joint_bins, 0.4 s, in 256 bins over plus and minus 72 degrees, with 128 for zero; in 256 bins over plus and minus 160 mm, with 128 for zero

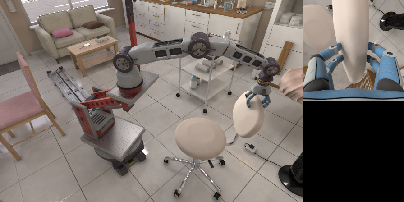R joints -18 72 40 0 68 0, 1010 239 856, 0 0 -100, 95 31 0, 54, tips 18 -35 146, 18 36 147, -18 36 147, -18 -35 147. Torso joints 437. Base. Camera 925 -761 1594, -42 65 -63, 86 50 -7

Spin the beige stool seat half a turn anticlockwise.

117 124 137 129 123 108 80 128 128 128 128 128 128 128 128 128 128 128 128 128 128 128 128
